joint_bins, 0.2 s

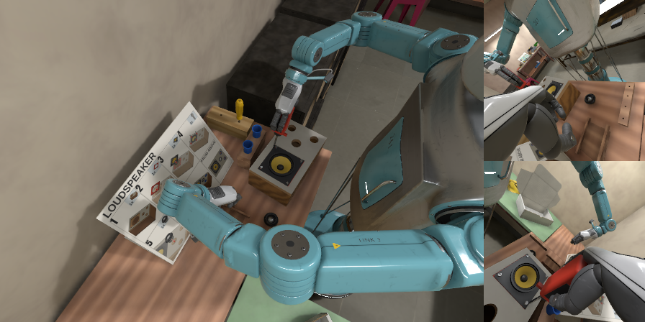R joints 66 49 -65 117 84 -60 -18, 414 -105 1070, 7 7 -100, 22 97 8, 35, tips 15 19 124, 23 69 125, 4 70 125. L joints 95 26 -120 53 -34 82 64, 501 201 1004, 0 0 -100, 63 78 0, 5, tips 17 -33 107, 18 -61 108, 6 -44 74. Torso joints 400. Base. Camera 378 436 1734, 15 -48 -87, -95 -30 0

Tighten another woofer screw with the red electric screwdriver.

127 129 128 129 126 129 133 54 128 128 128 128 128 128 128 128 128 128 128 128 128 128 128 128 12 128 128 128 128 128 128 128 128 128 128 128 128 128
